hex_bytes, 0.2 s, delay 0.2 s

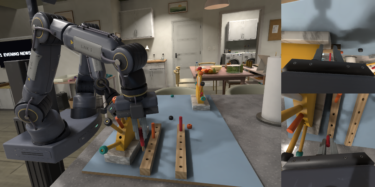R -16 241 463, 5 99 12, 100 -6 2, 11. L -46 306 702, 64 68 -35, 46 2 89, 30. Base. Camera 361, -2 25 97, 100 7 0

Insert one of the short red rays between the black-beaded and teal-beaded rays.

7E87537B275A9797B3FEE800800800800800800BA9800800800
